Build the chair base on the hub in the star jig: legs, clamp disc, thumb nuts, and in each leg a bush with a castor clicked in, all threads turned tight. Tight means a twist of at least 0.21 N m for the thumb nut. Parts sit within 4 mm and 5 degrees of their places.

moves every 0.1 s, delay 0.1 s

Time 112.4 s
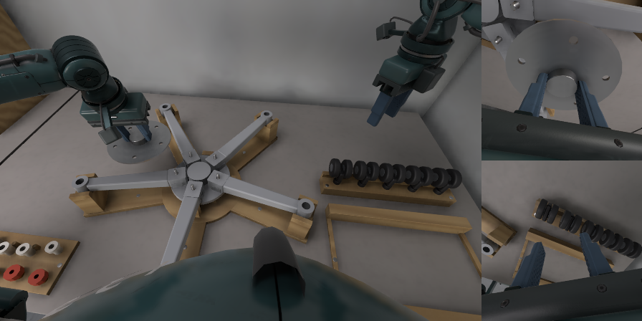C549 R582575344500600499588500547048e619525278 L447593354499596528400500498039e386537294 E509549

hold
hold
hold
hold
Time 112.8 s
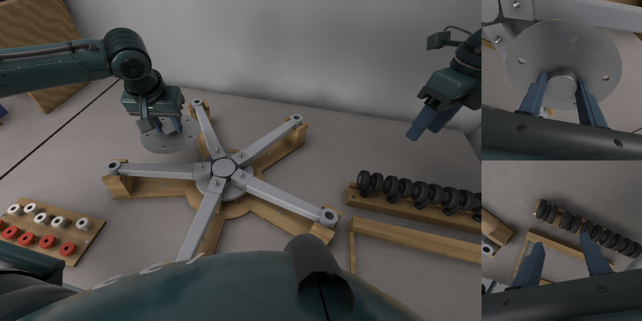C549 R593575335500600499593500538048e623525267 L459593359502596528400500508039e393537305 E515549

hold
L511501494500502500500
L524504488500504500500
L536507483500507500500
L542508480500508500500
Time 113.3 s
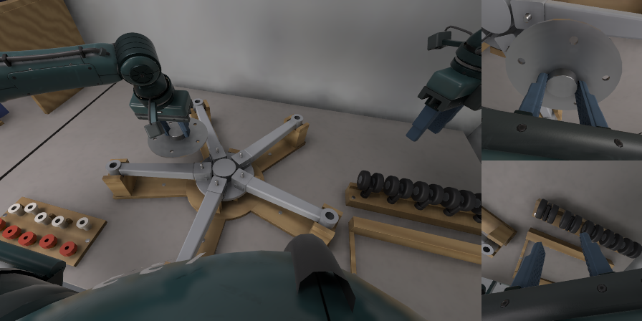C549 R593575335500600499593500538048e623525267 L465594356503596528401500512039e395538307 E515549

L546509477500509500500
L545509478500509500500e528504521
L541509480500508499500e529501519
L534509483500506499500
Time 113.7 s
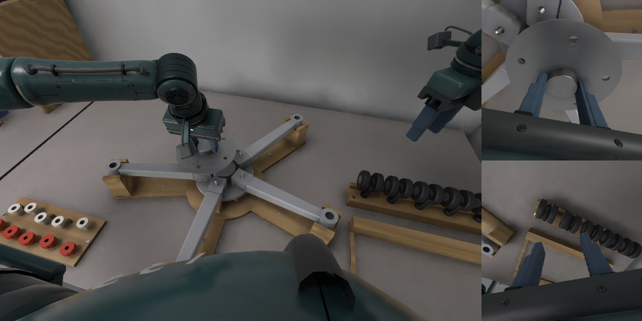C549 R593575335500600499593500538048e623525267 L484599347506596528403499524039e405540316 E515549

L522510489500504499500
L510511495
L502508499499501500500
hold
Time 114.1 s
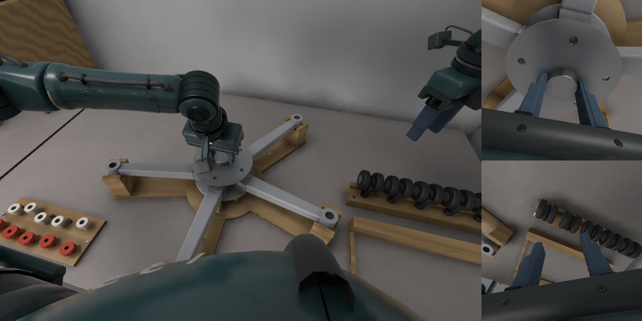C549 R593575335500600499593500538048e623525267 L492603343508596527404500529039e413542320 E515549

L500499500500500500500
hold
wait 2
L501499501501499501500
L501499503502499501500
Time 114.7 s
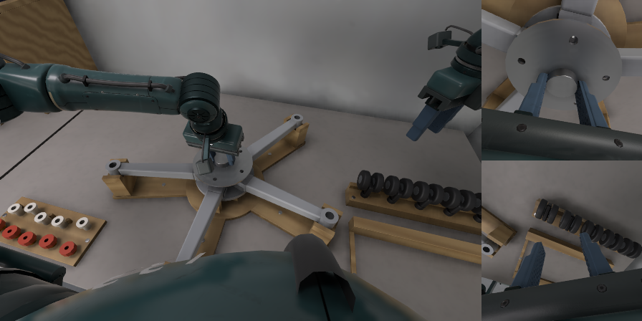C549 R593575335500600499593500538048e623525267 L492604343508596527404500529039e413542320 E515549

L501500503
L500502501
L500504499
L500504499
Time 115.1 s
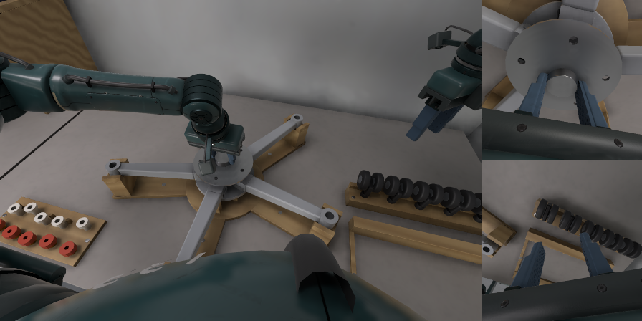C549 R593575335500600499593500538048e623525267 L492604344507596528404499528039e414542321 E515549

L500504500
L500505500
L500505499
L500505499
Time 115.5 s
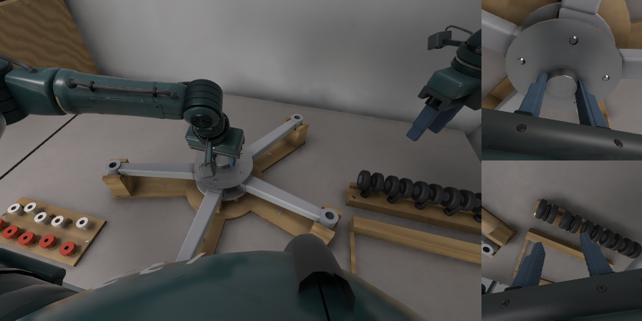C549 R593575335500600499593500538048e623525267 L492606344507596528404499528039e414543321 E515549

L500505499
L500504500
hold
hold
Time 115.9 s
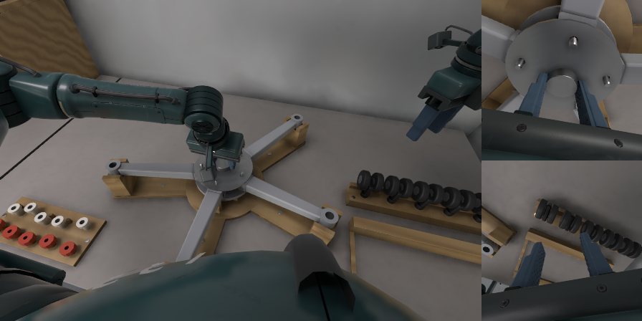C549 R593575335500600499593500538048e623525267 L492609344507596528404499528039e414545321 E515549

R482502499503485501460 L500501500500500500511
R464504498507469503460 L500499500
R449505496510458503460 L498489499500499500500
R444505496512453502500 L492479497499496499487
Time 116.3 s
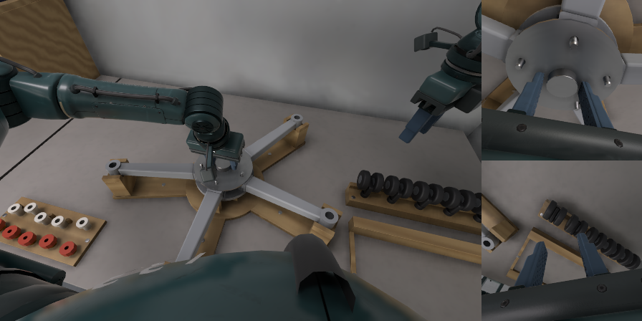C549 R586576335498600504583500556037e623526267 L492609344507596528404499528050e414545321 E515549

R441506495514451500500 L474482490496487497500
R440506496515450498500e492502511 L455492482494477496500
R440506495515451496500 L444499477493472495500
R440505496516451495500 L442500476493471495500
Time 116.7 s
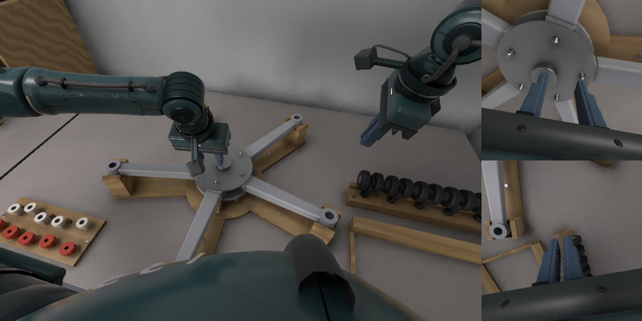C549 R562579333490598519528485595003e621528270 L482602340506597525401503511037e404542315 E515549

R441505496517452493500 L441500477493471495500
R441505496519453491500 L442500477493470496500
R441509495520454489500 L441501477493470497500
R443515495519456489500e473503524 L441501476492470497500
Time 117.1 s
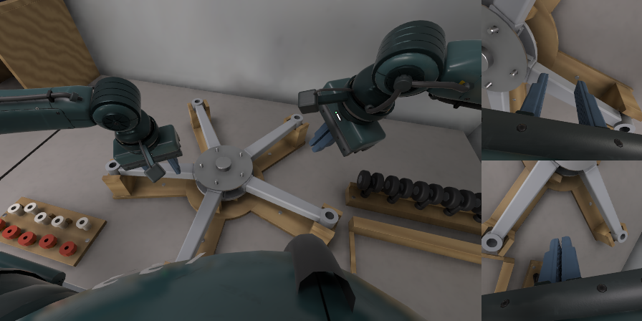C549 R537581332482593533460463584003e614529279 L458602331504598518406510469037e385541295 E515549

R456530496515466491500e476509520 L442501476493470498500
R472545498511478493500 L443500474494470499500
R487552498506490497500 L446500470494470499500
R496549499 L449500465494471500500e491493433
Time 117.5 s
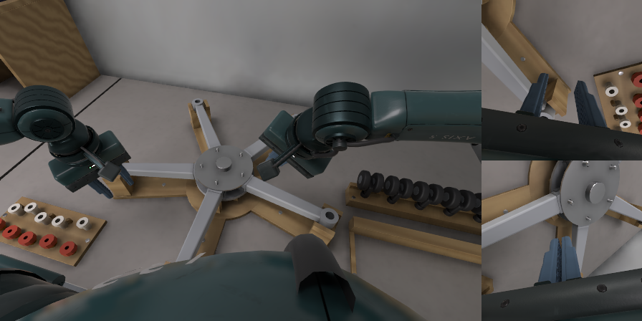C549 R519593330476587543421457544003e604533287 L434603320502599510428508431037e374537269 E515549

R500538499 L453503458494472500500e499494433
R501526500 L459508456495474500500e505492437
R500517500 L469522462496479501500e506490455
R501514499 L480534474497486501500e504494480
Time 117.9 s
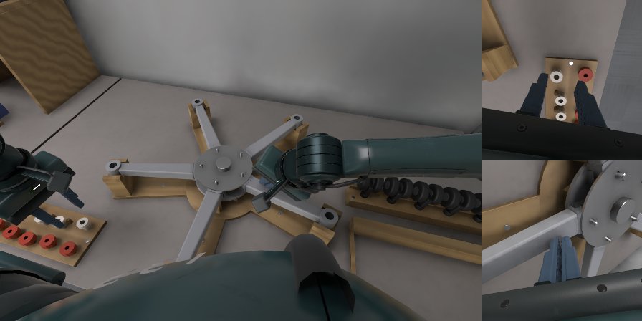C549 R517609330475586544420456541003e602543288 L414605304501600503461503408037e372534241 E515549

L489535488e501499499
L495526497499498501500
L499514501
hold
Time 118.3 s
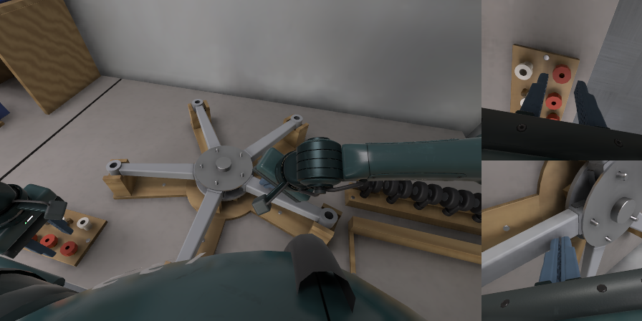C549 R517609330475585546420455540002e602544288 L409617297499600500473500404037e373532238 E515549

hold
hold
L500500501
hold
L500500502
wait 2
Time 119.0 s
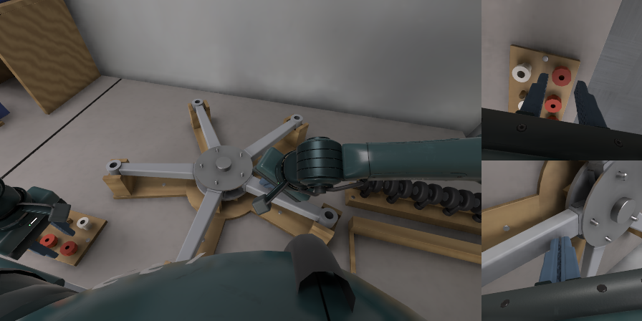C549 R517609330475585546420455540002e602544288 L409618297499600500474500404037e373532239 E515549

hold
R501515500
hold
L500501502
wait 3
L499502501500490500500
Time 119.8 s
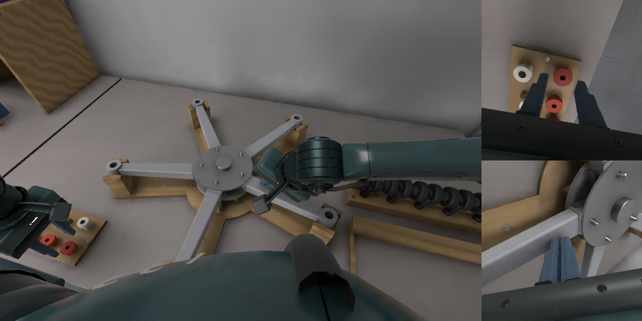C549 R517609330474585546420455540002e602544288 L409618297499600500473500404037e373532239 E515549

L499505500499481500500
L499511500499481500500
L499517501500486500500
L499519501
